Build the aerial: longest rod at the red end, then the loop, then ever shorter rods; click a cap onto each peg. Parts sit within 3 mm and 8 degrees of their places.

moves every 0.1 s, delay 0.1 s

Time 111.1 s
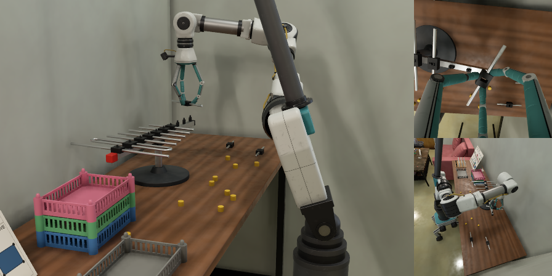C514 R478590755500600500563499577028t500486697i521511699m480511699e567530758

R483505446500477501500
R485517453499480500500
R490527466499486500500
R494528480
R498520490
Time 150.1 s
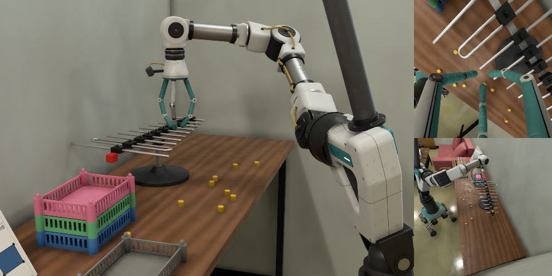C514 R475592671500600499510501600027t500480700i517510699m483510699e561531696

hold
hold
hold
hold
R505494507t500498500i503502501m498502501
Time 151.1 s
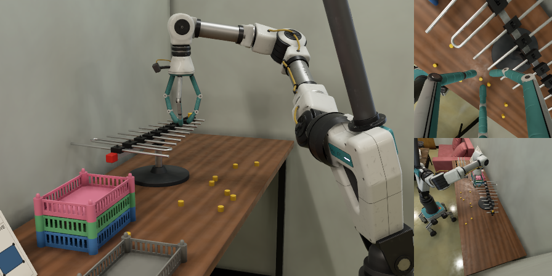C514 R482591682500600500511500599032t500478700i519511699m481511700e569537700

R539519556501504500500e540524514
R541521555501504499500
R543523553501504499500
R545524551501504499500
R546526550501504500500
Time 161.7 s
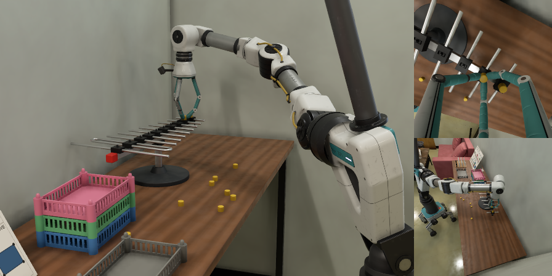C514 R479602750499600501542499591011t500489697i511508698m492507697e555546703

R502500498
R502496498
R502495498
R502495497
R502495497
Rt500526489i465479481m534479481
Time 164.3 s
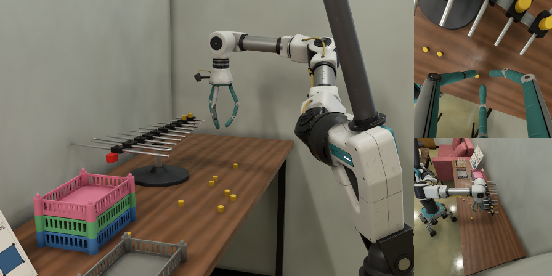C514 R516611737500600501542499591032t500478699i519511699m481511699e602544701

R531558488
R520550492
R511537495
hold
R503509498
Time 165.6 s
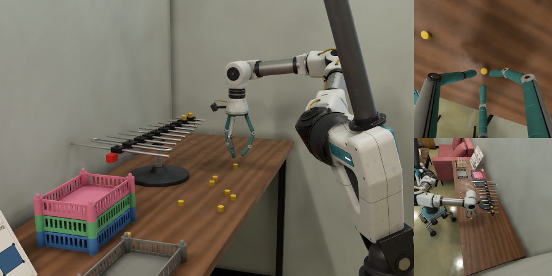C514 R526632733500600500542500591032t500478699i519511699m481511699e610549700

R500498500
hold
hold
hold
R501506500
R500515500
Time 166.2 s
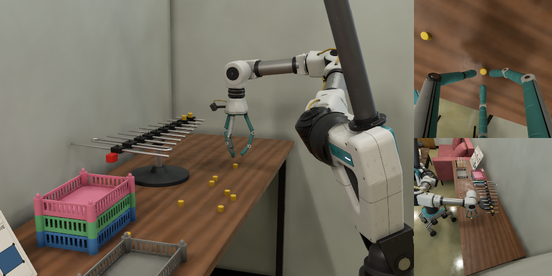C514 R525632733500600500542500591032t500478699i519511699m481511699e609549701

R500523500
R500526500t500502500i498498500m502499500
R501522500
R501517500t500507498i491495497m508495498
Rt500503500i498499500m502499500
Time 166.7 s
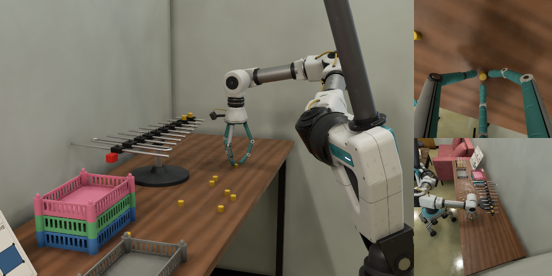C514 R525642734500600500542500591023t500481699i515508699m484509699e608551702

Rt500504499i495497499m505497499
Rt500499501i503502501m498501501
Rt500502499i497498499m503498499
Rt500499501i500500501m499500501
Rt500503501i498499501m502499501
hold
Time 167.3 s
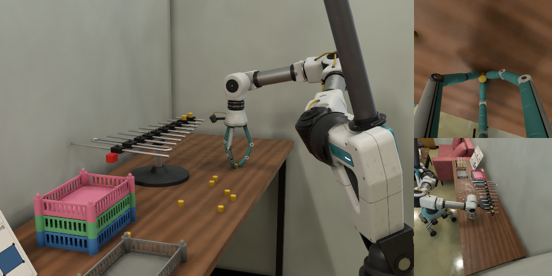C514 R525643734500600500542500591018t500484699i512507699m487507699e608552702

Rt500501500
R501499499t500506498i491495497m508495497
Rt500511495i484491493m515491493
Rt500513495i483490493m517490493
hold
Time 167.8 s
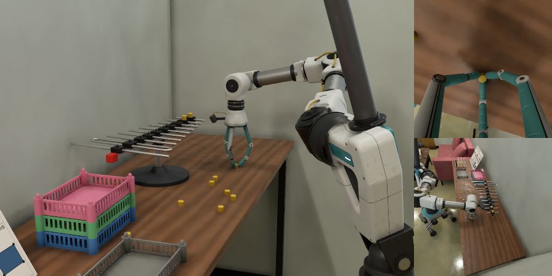C514 R525643733500600500542500591012t500487698i510506699m489506699e608552702

Ri483490493m517490493
Rt500512496
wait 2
R500486499e498503502
R499472499
R494453500
R488439500
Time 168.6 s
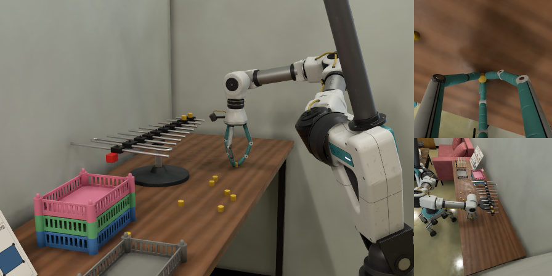C514 R524638733500600500542500591012t500487698i510506699m489506699e608551702

R479433501
R471432501
R462436502
R455440503
R448446504
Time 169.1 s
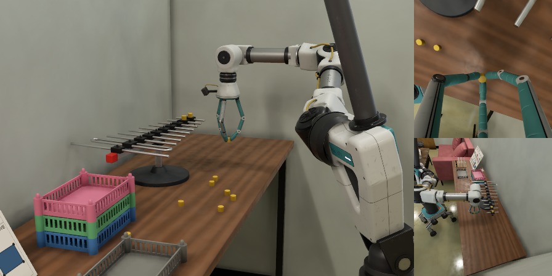C514 R514614735500600500542500591012t500487698i510506699m489506699e597544702

R443451504
R439459504
R437467504
R438478504
R440487504e427504492
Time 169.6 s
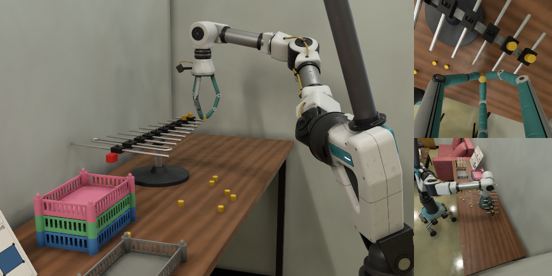C514 R491596737501600500542500591012t500487698i510506699m489506699e570540702

R449498503e437508492
R462509503i482491492m517489492
R476513502
hold
R497504499
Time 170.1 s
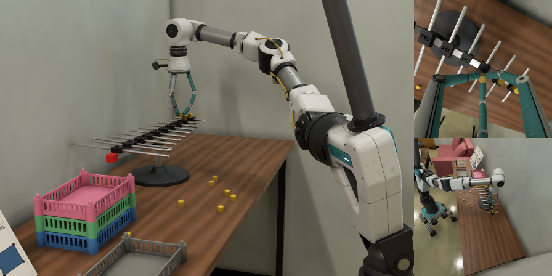C514 R473597739501600500542500591012t500487698i509506698m489506699e553542700

hold
hold
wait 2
R501499499
R501500499
R501502499i484490492m518490492
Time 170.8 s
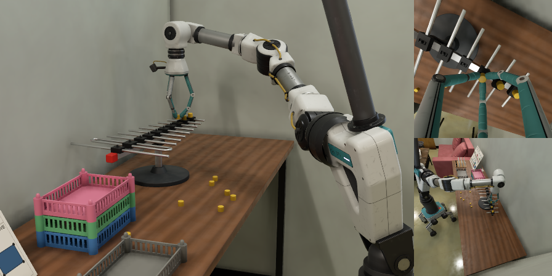C514 R473598739500600500542500591012t500487698i509506698m489506699e553543700

R502504498
R502506498
R502506498
hold
hold
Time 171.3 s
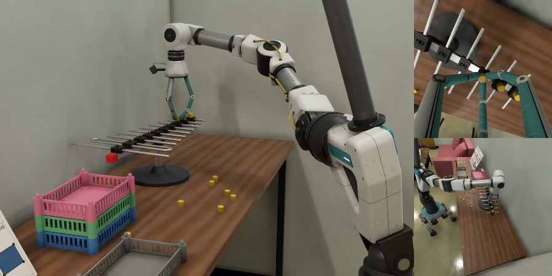C514 R473600739500600500542500591012t500487698i510505698m489506698e554544701

hold
hold
R502503498t500515495i479488491m522487490
R502506498t500524490i468481483m533481482
R502510498t500527489i465480481m536479480
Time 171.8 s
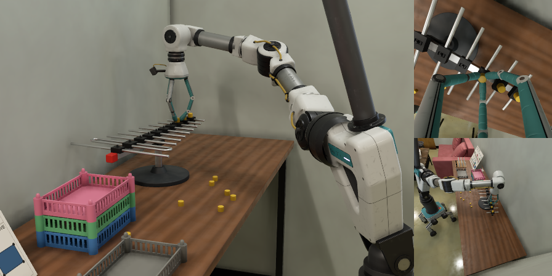C514 R473601739500600500542500591011t500487698i510505698m489506698e554544701

R502512498i464480480m536479479
R502514499
R501514499
R501514499t500527488m535479481
hold
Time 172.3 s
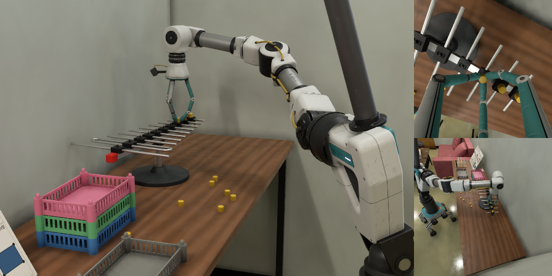C514 R473602739499600501542500591011t500489697i510506698m490507697e555545702

hold
hold
R501506499
R501499499
R501496499
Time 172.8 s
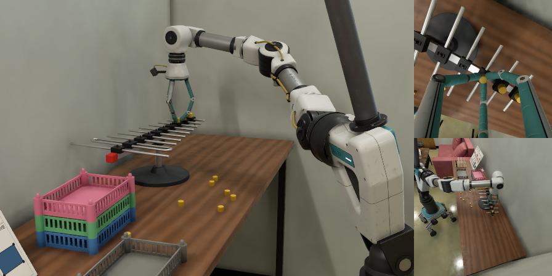C514 R473602739500600501542499591011t500489697i510506698m490507698e554545702

R502494499
hold
hold
R502495498
hold
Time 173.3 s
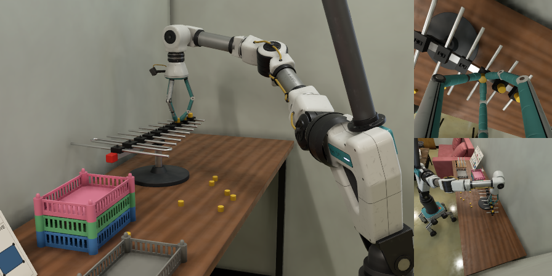C514 R473601739500600500542500591011t500489697i509506698m489507698e554544701

hold
R502496498t500520492i473484486m528484486
R502497498t500507498i491494497m510494497
R502496498t500499500i501500500m499500500
R502495498t500499500i501501500m499500500
R502490498t500499499i501501499m499501499
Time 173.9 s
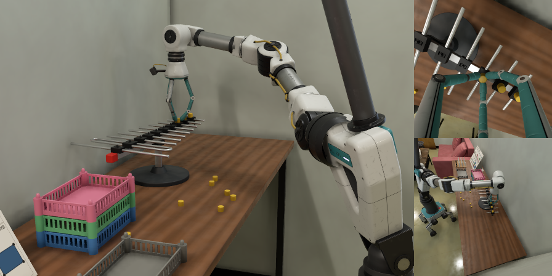C514 R472601739500600500542500591015t500487698i511507699m487508699e554544701

R503485497t500501499i499499499m501499499
R508478492500498500500t500498500i502501500m498501500
R515474483500496500500t500494502i507504501m495503501
R526477470500492500500t500493502i507504501m494503501e529487500
R537485457500488500500t500494502i505503501m496502501e544489503
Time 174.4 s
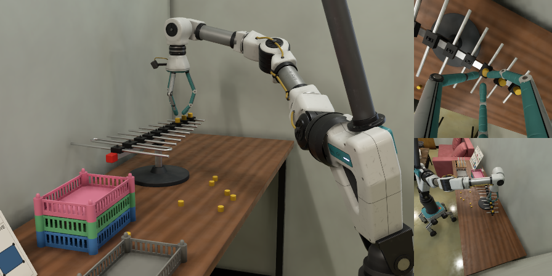C514 R476593735500600500539500592026t500481699i517510699m483510699e558540700

R543497449500486500500e553495506
R546507446499485500500m499501500e555504508
R545518447499484500500t500499500i501500500e551510508
R543526450499484500500
R540535452499486499500
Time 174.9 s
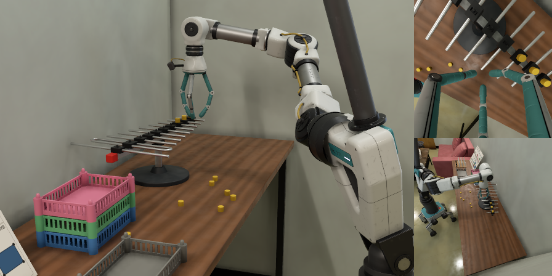C514 R492596715499600501519499598032t500478700i519511699m481511699e581539702

R537542456499489499500
R532550461499492499500
R528555467
R521560474
R516561481
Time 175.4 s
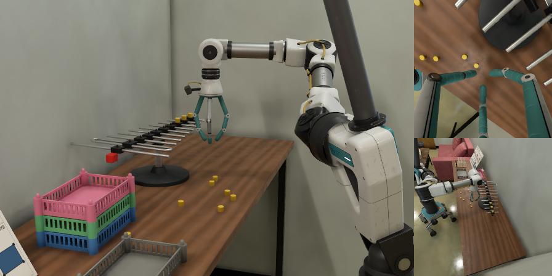C514 R504616700500600501509499600032t500478700i519511699m481511699e594544703

R510553488
R506541493
R503525496
R502512498
hold
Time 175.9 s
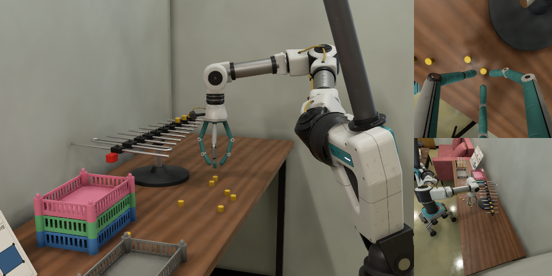C514 R506632697500600500509500600032t500478700i519511699m481511699e596547704

hold
hold
R501506500
R500514501
R500523501
R500526501t500503500i498499500m502499500
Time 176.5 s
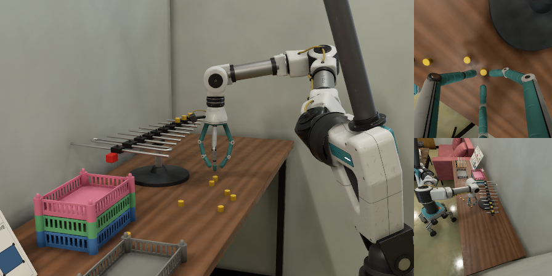C514 R506635697500600500509500600032t500478700i519511699m481511699e595548704

R501523500t500502499
R501517499t500507498i491495498m508495498
R501509499t500500501i499500500m500499500
Rt500504499i495497498m506497498
Rt500499501i502501501m498501501
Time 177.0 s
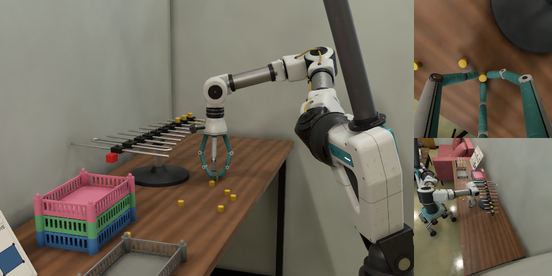C514 R506643698500600500508500600022t500482699i514508698m485508699e594549705

Rt500503499i497498499m503498499
Rt500499501i501501502m499501502
Rt500503501i498499501m502499501
Rt500503501i498499501m502499501
Rt500502499i497498499m503498499
Rt500507497i490494496m510494496
Rt500512496i484491494m516491494
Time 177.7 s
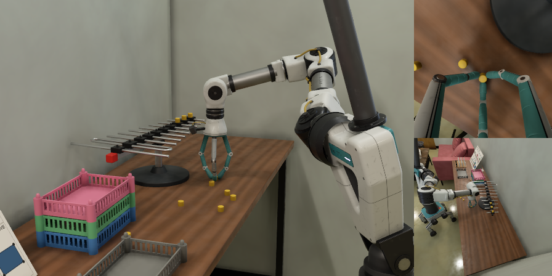C514 R506643698500600500508500600015t500485699i512507699m488507699e594549705

Rt500514496i482490493m518490493
Rt500513495
hold
Rt500511496i483490493
Rt500511496
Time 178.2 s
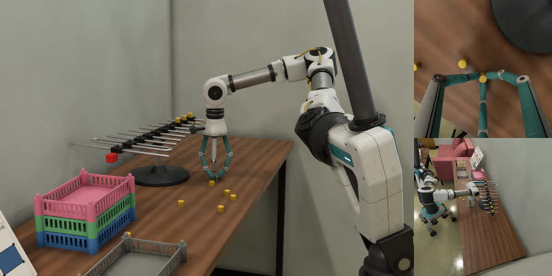C514 R506643698500600500508500600012t500488698i510506699m489506699e594549705

Rt500512496i482489492m518490492
R501497500
R501488500
R500475500500501500500
R497458502500504500500
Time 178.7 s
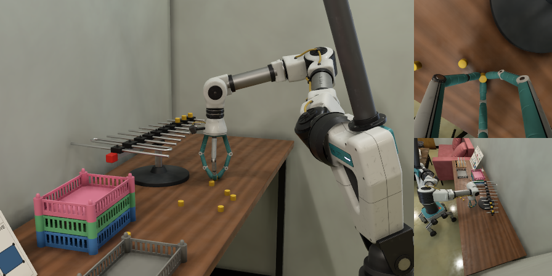C514 R506641698500600500509500600012t500488698i511506699m490506699e594549705

R493444505500506500500
R487436509500508500500e491493499
R483434512500509500500
R478435516500509500500
R474438520500509500500
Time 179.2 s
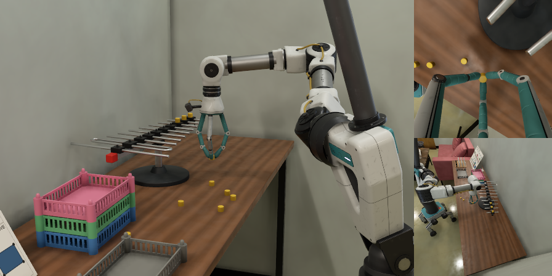C514 R502620701500600500517500598012t500488698i511506699m490506699e591545704

R469441523500509500500
R465445526500509500500
R461451529500510500500
R457456531501510501500
R454464535501510501500
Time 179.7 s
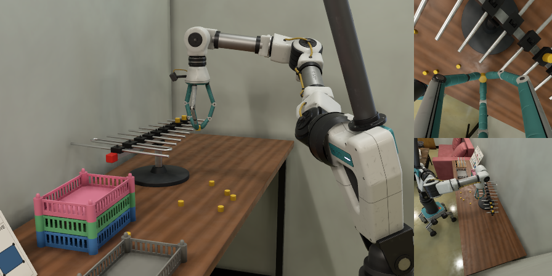C514 R488598711501600499530500595012t500488698i511506699m490507699e575540703

R452474536501509501500
R455491534501508501500
R460507530501507501500
R472518521501505501500
R484522513
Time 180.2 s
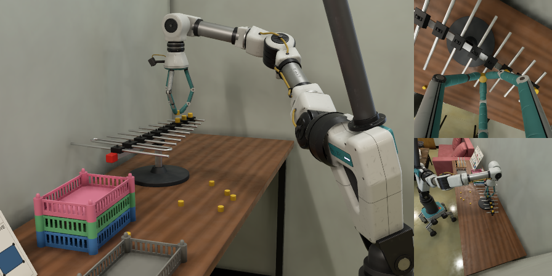C514 R470592725500600500541500591012t500488698i511506699m490507699e554538698

R494517505
Rt500511497i481490492m518489492
R501503499
hold
hold
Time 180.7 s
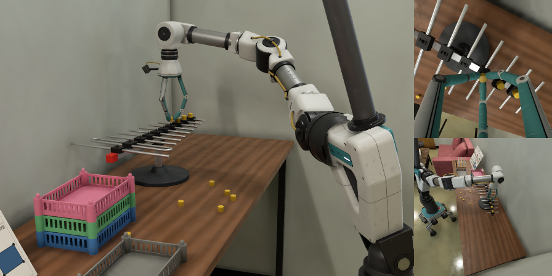C514 R467598727500600500542500591012t500487699i510506699m489506699e553540699

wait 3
R503499499
hold
hold
R502498498
R502498498
hold
hold
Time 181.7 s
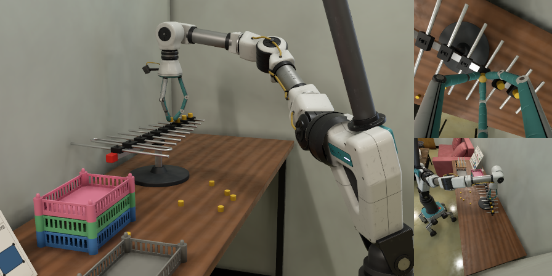C514 R468598727500600500542500591012t500487699i510506699m489506699e553540699

hold
R502499499
R501500499i482489492m519491492
R501502499
R501504499
R502506499
R502506499
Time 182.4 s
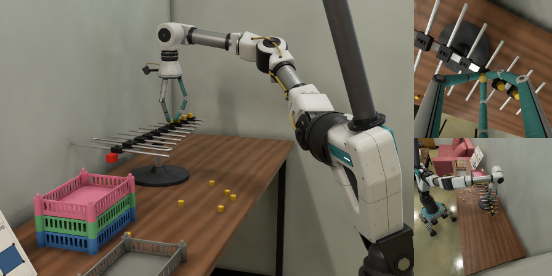C514 R467600727500600500542500591012t500487699i511505699m490507699e553541700

hold
hold
Ri481491492m518489492
hold
R502499499
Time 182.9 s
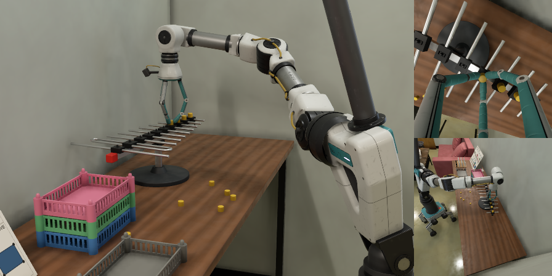C514 R467601727500600500542500591012t500487699i511505699m490506699e554541700

hold
Rt500515495i477489490m522486490
R502502499t500525490i466482482m533480482
R502506498t500527488i463480479m536478479
R502510498t500527488m537478479
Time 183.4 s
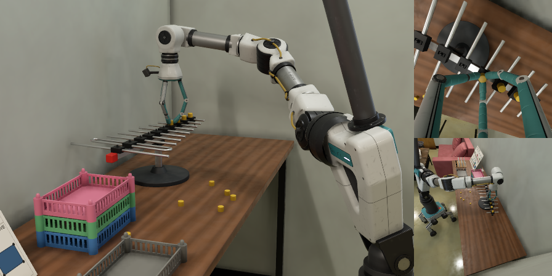C514 R467601727500600500542500591011t500488698i510505698m490506698e554542700

R502513499
R502515499t500526490i463480479
R502515499i462480479m536477479
Rt500528488i464479480m536478480
hold
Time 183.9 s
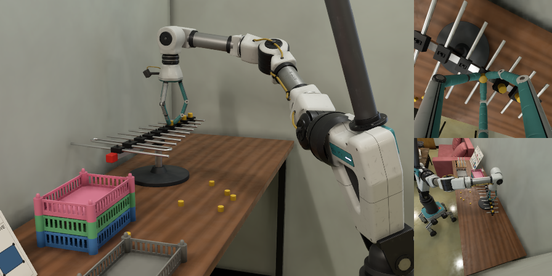C514 R468602727499600501542500591011t500489698i511506698m491507698e554542701

R501514500
hold
hold
R501506500
R502499499
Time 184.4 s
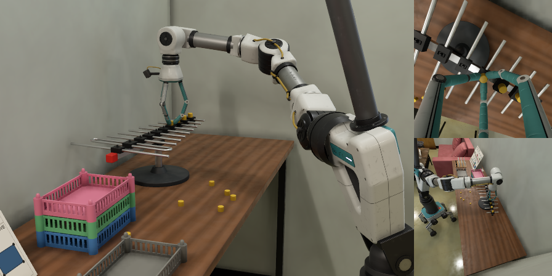C514 R468602727499600501542500591011t500489697i512506698m491507698e554543701

R502496499
R502494499
R502494499
hold
hold
